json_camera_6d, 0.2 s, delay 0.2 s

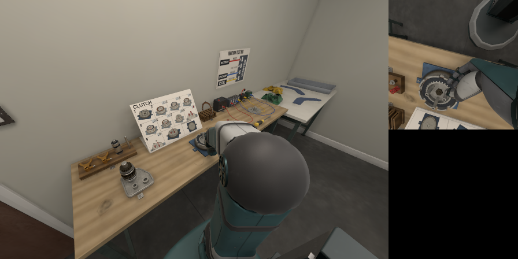R 90 81 754, -10 -26 96, 12 95 27, 12, tips 15 34 124, 24 60 125, 5 63 126. Base. Head -32 37. Camera 592, 0 -80 -60
{"arm": {"position": [0.090, 0.081, 0.754], "rotation": [0.988, -0.144, 0.060, 0.122, 0.955, 0.270], "gripper": 0.012, "thumb": [0.015, 0.034, 0.124], "index": [0.024, 0.060, 0.125], "middle": [0.005, 0.063, 0.126]}, "base": [0.000, 0.000, 0.000], "head": [-0.557, 0.647]}

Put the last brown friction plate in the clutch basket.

{"arm": {"position": [0.094, 0.034, 0.718], "rotation": [0.982, -0.178, 0.061, 0.155, 0.948, 0.279], "gripper": 0.012, "thumb": [0.015, 0.034, 0.124], "index": [0.024, 0.060, 0.125], "middle": [0.007, 0.060, 0.125]}, "base": [0.000, 0.000, 0.000], "head": [-0.557, 0.647]}
